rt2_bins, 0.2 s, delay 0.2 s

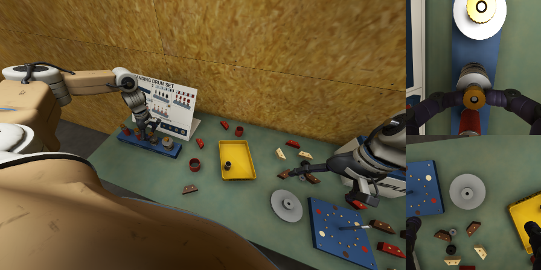R 356 -201 262, 0 0 -100, 0 100 0, 126, tips 0 -74 146, 0 74 147. L 344 480 103, 0 0 -100, -97 -26 0, 20, tips 0 20 130, 0 -17 131. Base. Head 28 51. Camera 84 38 659, 55 29 -78, 47 -88 0

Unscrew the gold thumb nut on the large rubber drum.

0 128 128 128 128 128 128 0 128 128 128 128 128 128 128 128 128 128 128 91 200 128 131 128 128 124 128 128 128 128 128 128
